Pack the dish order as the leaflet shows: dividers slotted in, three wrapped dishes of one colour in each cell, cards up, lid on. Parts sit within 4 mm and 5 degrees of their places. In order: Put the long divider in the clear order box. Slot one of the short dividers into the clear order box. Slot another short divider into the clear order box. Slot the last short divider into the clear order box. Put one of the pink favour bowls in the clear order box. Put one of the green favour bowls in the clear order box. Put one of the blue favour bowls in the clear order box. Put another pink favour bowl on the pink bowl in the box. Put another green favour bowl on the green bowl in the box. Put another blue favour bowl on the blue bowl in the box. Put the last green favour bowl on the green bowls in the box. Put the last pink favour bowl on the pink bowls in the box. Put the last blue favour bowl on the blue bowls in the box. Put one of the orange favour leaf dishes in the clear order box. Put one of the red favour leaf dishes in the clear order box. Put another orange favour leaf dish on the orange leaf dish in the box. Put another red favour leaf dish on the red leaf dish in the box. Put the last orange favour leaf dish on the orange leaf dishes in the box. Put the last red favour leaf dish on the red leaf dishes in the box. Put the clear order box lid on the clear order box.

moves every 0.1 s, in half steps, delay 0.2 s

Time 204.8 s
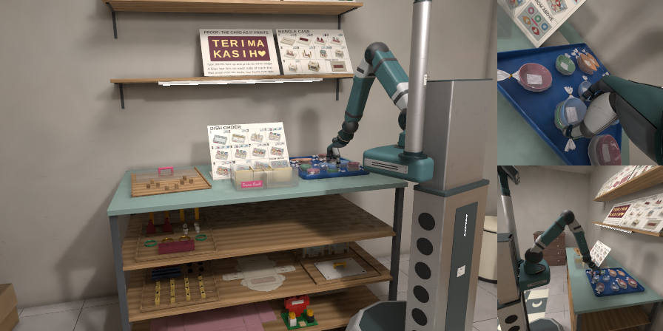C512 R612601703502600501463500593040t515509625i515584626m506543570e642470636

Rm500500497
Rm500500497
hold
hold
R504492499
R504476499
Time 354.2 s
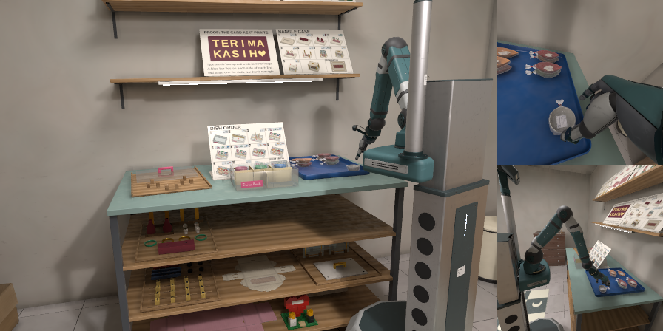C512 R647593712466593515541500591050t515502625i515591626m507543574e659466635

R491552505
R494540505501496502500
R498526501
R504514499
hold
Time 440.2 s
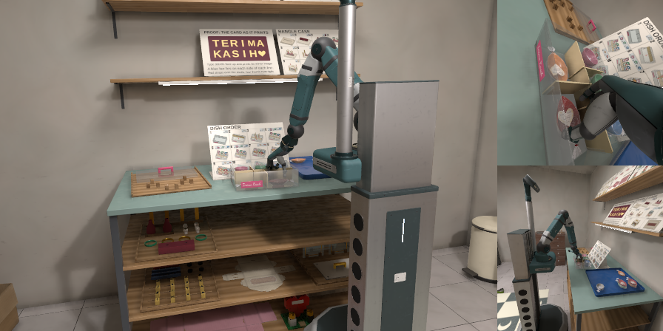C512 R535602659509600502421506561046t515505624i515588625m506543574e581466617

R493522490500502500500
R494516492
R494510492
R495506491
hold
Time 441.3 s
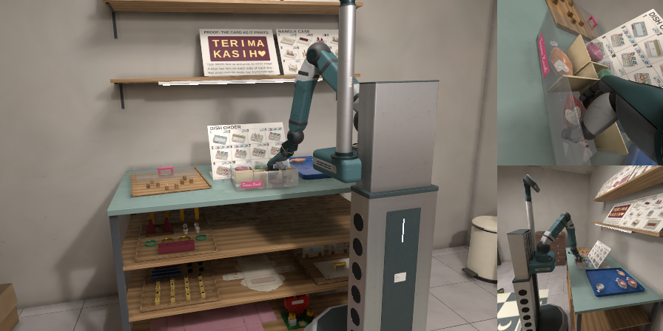C512 R535608659508600501423505563044t515506624i515586625m506543574e577470621

Rt500503500i500496500m500500498
Rm500500497
Rt500504500m500500497
Rm500500497
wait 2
R494500492
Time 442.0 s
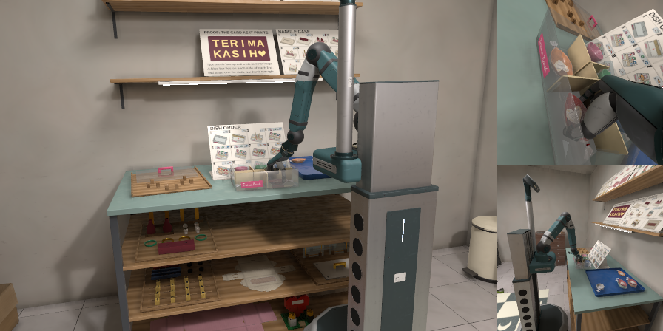C512 R535608659508600501423505563039t515510624i515583625m506543571e577470621

hold
hold
hold
R497500492
R498500491
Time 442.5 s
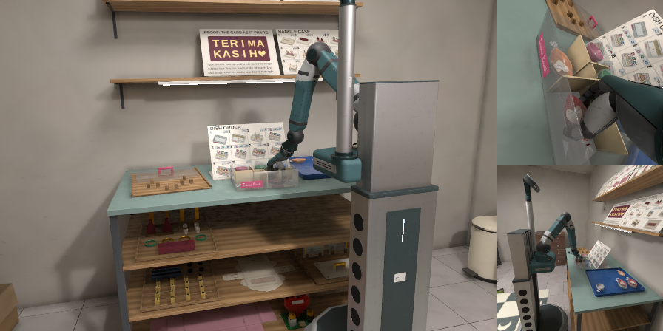C512 R535608659508600501423506563038t515510624i515583625m506543569e577470621

R500500490500502500500
R500502490
Rt500503500i500496500
R497502492
Rt500504500i500497500
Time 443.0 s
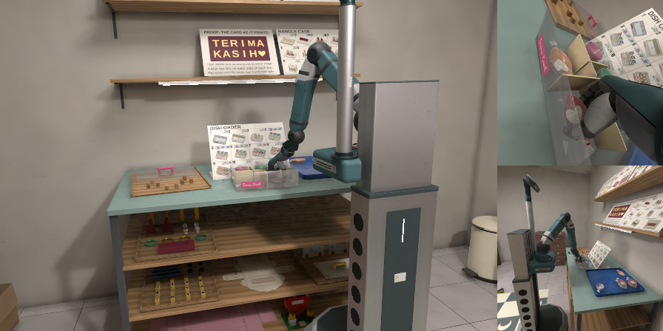C512 R536608659507600500423506564036t515511624i515582625m506543569e577470621

Ri500497500
hold
Ri500498500
Rt500498500i500503500m500500502
Rt500494500i500507500m500500504
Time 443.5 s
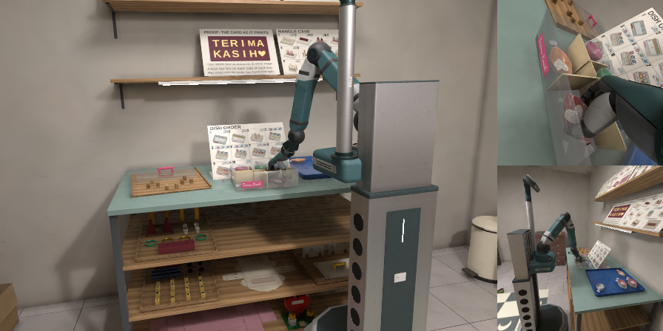C512 R536608659508600500423506564033t515514624i515579625m506543569e577470621

Rt500493500i500508500m500500504
Rm500500503
hold
Rt501498500
Rt501498500
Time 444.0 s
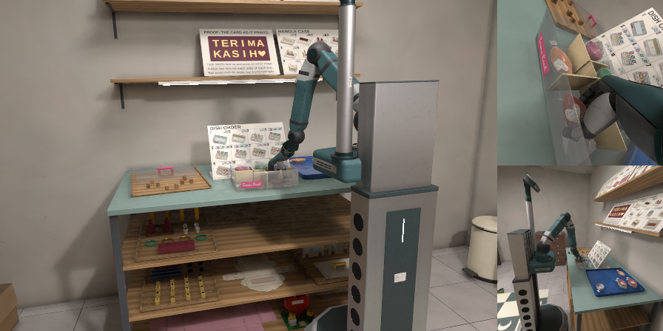C512 R536608659508600500423506564042t514508624i515586625m506543574e577470621

hold
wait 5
R498494494t502500500
R498482494
R498472494
R498470494
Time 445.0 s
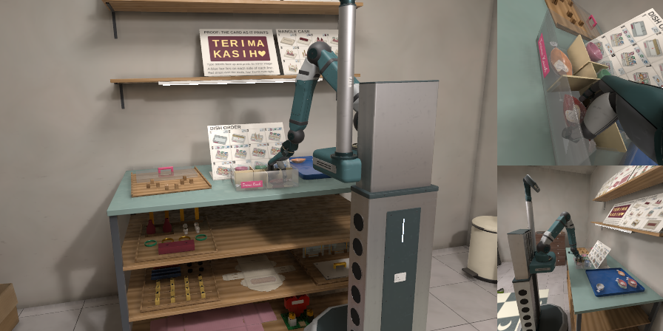C512 R535607658508600500423506563043t515506624i515586625m506543574e577469620

R497476492t499500500
hold
hold
hold
hold
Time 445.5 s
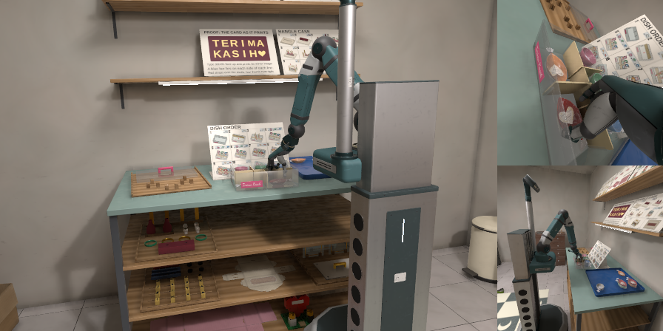C512 R536601659507600500423506564043t515506624i515586625m506543574e581465617

Rt500510500i500495500
hold
Rt500504500i500495500
Rt500502500i500495500
R495502491503498500500t500502500i500495500
R495502491506492498500
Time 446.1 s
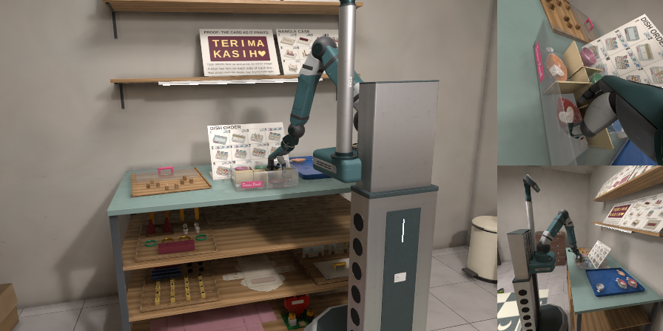C512 R536601659507600500423506564033t515514624i515581625m506543574e581465617

R495504491512486496500t500505499i500494499m500500499
R495508491516480495500t500499500i500499500m500501500
R497510490518476494500t499500500m500501500
R497508490518476494500t500499500m500500501
R497508490515482496500i500501500
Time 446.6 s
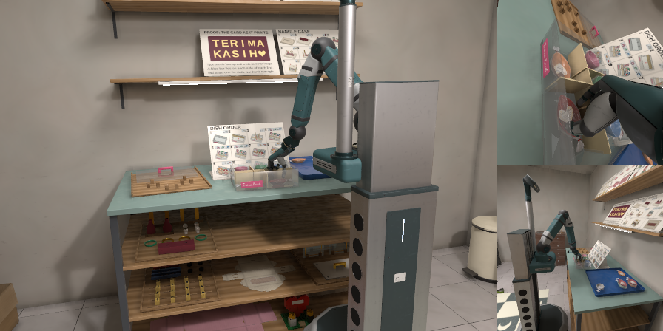C512 R536602659509599510416502554027t515517624i515575625m506544574e580466617

R495512491510488497500
R494516492506494498500
R494516492
R495512491
R495508491
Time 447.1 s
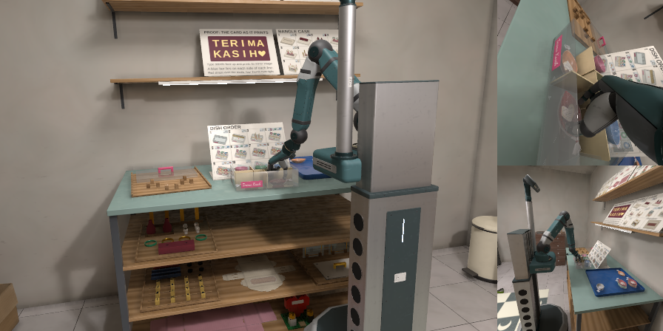C512 R536605659510597521410500543028t515517624i515577625m506544575e578468619

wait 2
R495504491499502498500
R495504491497506500500t500500501
R497504492494510502500
R497504492491514505500
R496504495489518506500t501500500
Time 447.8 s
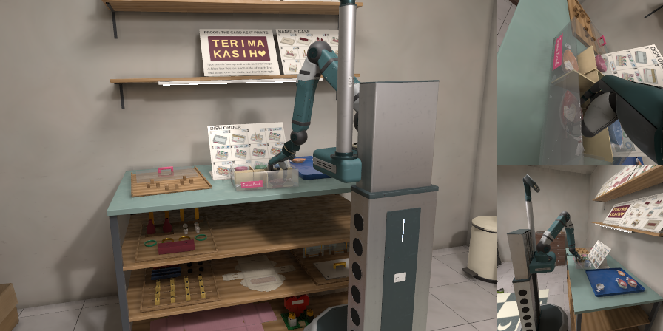C512 R536606659510597521410500543028t515517624i515576625m506544575e577469620

R496504495489520506500
R498504494489518506500
R498504494492514503500
R497498492495510504500i500500501
R497490492
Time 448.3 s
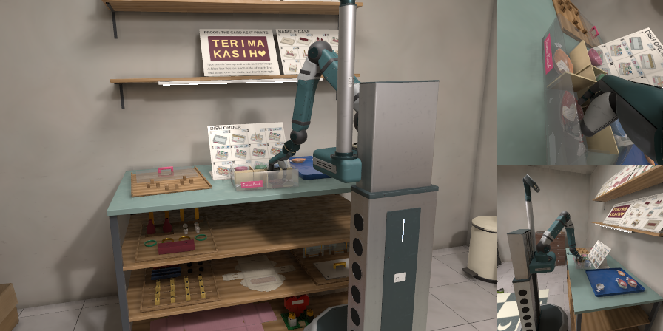C512 R536606659507599510418500557028t515517625i515577625m506544575e578469620

R497478492
R497468492499502498500
R494470492
hold
R494498492i500500499
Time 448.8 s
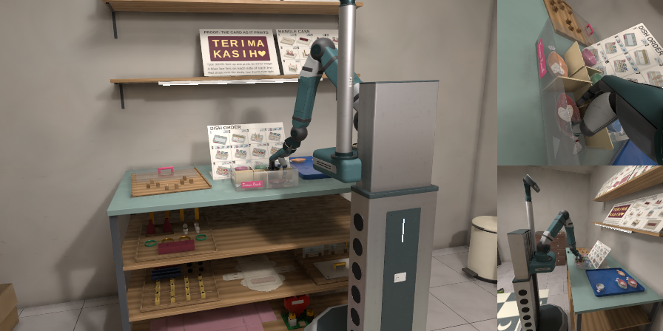C512 R537603659506600507420500560028t515517625i515577626m506544575e581466617

hold
hold
Rt500489500i500511500
hold
hold
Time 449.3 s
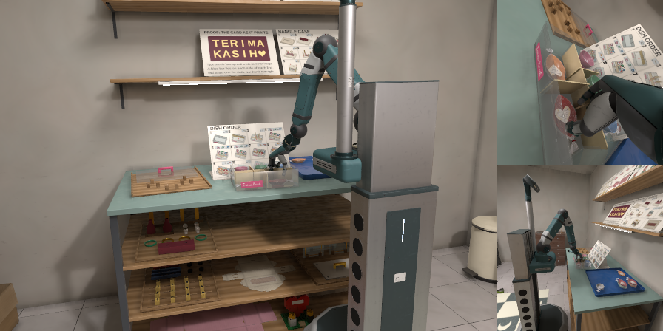C512 R537600659506600506421501561028t515517625i515577625m506544575e582464616

hold
hold
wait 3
R493504490501502502500
R491508492500504503500
R491512492497506502500
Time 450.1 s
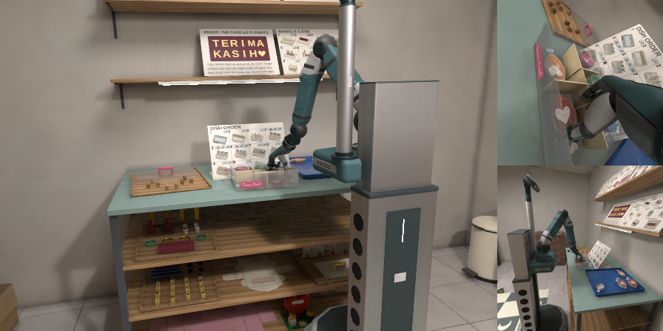C512 R536600659506600506421501561045t515506625i515587625m506544575e582464616

R490514493495508504500
R491516492495508504500
R491518492498508504500
R491520492
R493522490500502500500
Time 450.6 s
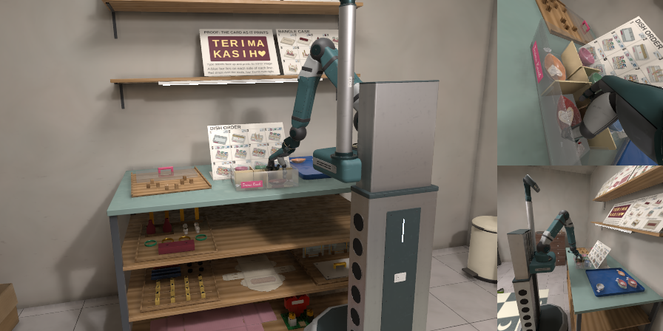C512 R535603659503600503424500565045t515506625i515587625m506544575e580466618

R494520492
R494518492m500500499
R495512491
hold
hold
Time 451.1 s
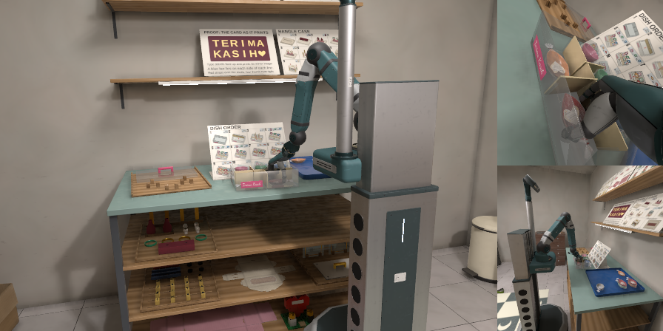C512 R535608659502600502425500566045t515506625i515587625m506544574e577470621

hold
Rt500503500i500495500
hold
Rt500503500i500495500
Rt500503500i500495500
Rt500501500i500498500
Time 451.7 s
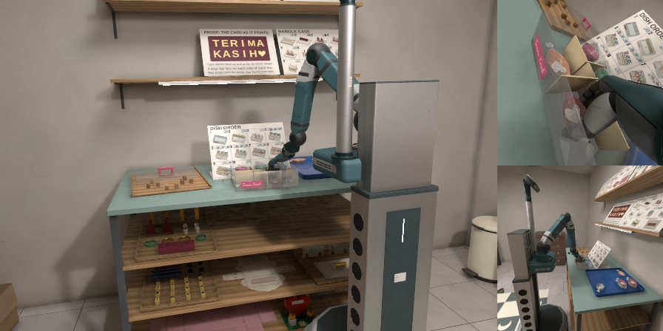C512 R535608659502600502425500566041t515508625i515583625m506544574e577470621

Ri500497500m500500498
Rt500502500i500497500m500500497
Rm500500497
Rm500500498
hold
hold
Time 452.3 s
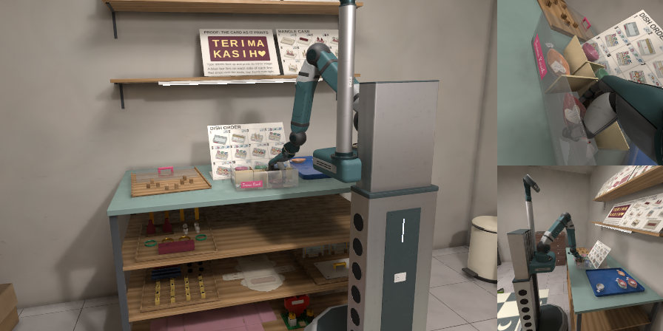C512 R535608659502600502425500566040t515508625i515582625m506544571e577471621

hold
hold
R498500494
hold
hold
R497498492
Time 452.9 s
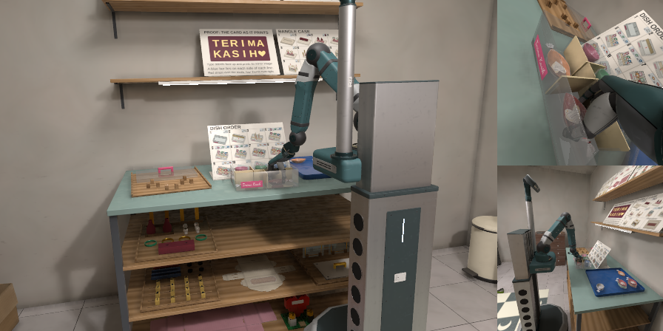C512 R535608659502600502425500566040t514508625i515582625m506544570e577470621

R497496492
R494496492
R494498492
hold
hold
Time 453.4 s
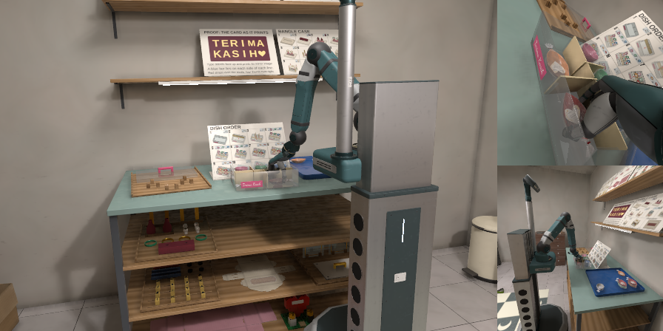C512 R535607659502600502425500566040t515508625i515582625m506544570e577470621

R497500492
R497500492502498499500
R497502492502496496500
R497502492501494494500
R497502492501494494500
R500500493504494495500
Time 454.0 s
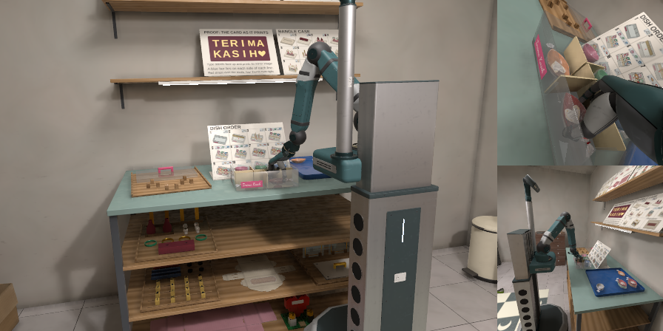C512 R535607659504600503424501565040t515508625i515582625m506544570e577470621

R500502493502496496500
R500506493500498497500
R497508492
hold
hold
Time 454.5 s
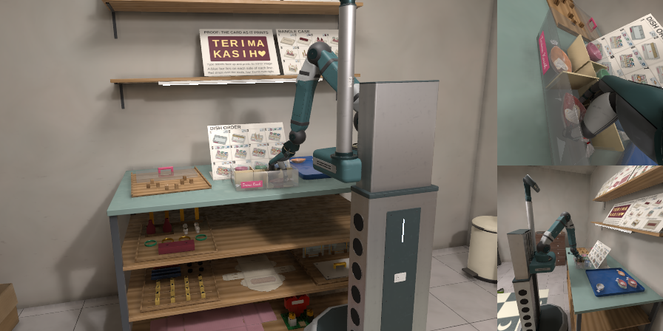C512 R536608659507600504421503562040t515508625i515582625m506544570e577470621

hold
Rt500501500i500498500
Rt500499500i500499500
Rt500498500i500502500
Rt500498500i500503500
Rt500498500
Rt500501500
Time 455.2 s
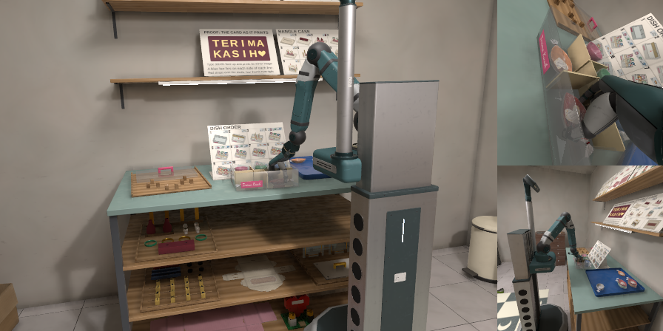C512 R536608659507600504421503562042t515506625i515583625m506544570e577470621

R494494492t500502500
R494482492
R494474492502500499500
R494470492
R495476491
R495488491i500501500
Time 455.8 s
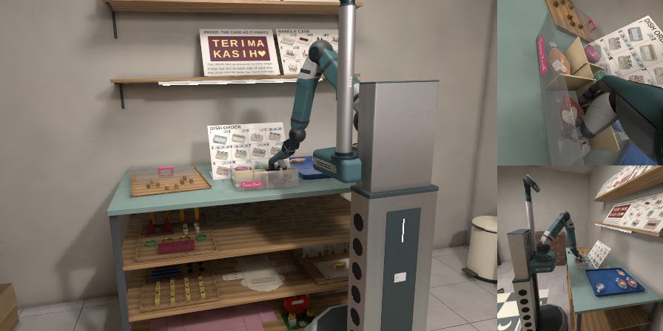C512 R536605659507600504421503561042t515507625i515584625m506544570e579468619

Ri500503500m500500502
Rt500499500m500500503
Rm500500503
Rt500502500i500496500m500500502
Rt500509500i500495500
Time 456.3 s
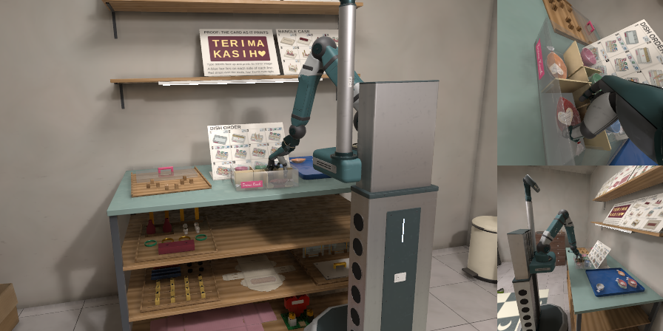C512 R536602659507600504421503561043t515507625i515587625m506543572e581465617

Ri500495500m500500501
Rt500503500i500495500
Rt500502500i500495500
R495502491503496498500t500502500
R495504491508492497500t501504499i501495499
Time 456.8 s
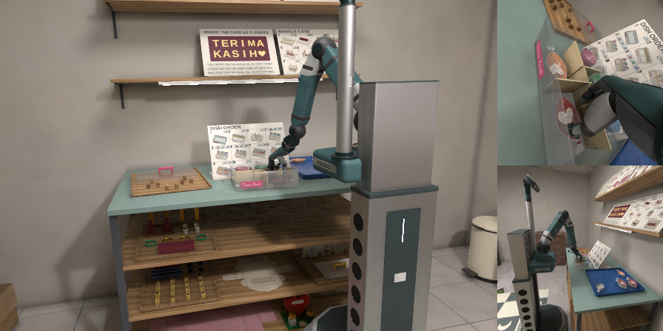C512 R536602659508600504421503561033t515514625i515581625m506543574e581465617

R497506490511486494500t500501500i500499500
R499506488515480493500
R499508488515480493500t500499500
R499508488514482495500
R497510490512486496500
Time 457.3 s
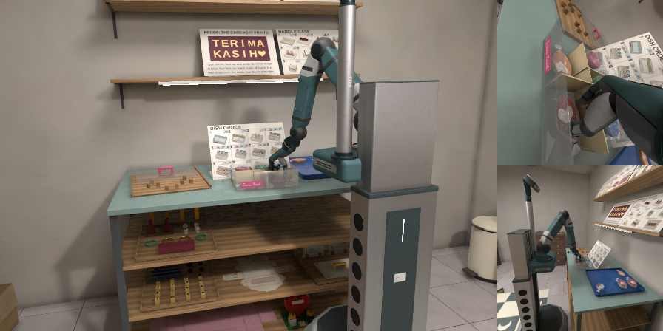C512 R537602659510599512415502553029t515516625i515577625m506543574e581466618

R495514491508492497500
R495516491503496498500
R494514492
R494510492
hold
